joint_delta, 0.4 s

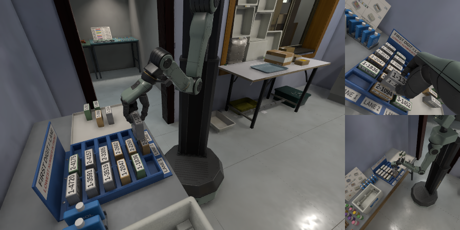R joints 25 7 126 -21 -98 23, 492 -255 202, 0 -4 -100, 54 -84 3, 16, tips 20 31 149, 20 79 150, 8 54 76, -14 52 68. Torso joints 730. Base. Camera 1047 -25 587, -84 -12 -54, -13 99 -1

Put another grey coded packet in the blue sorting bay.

R384556413446498595485t501516496i502485496m500500500r500500500 B500500500
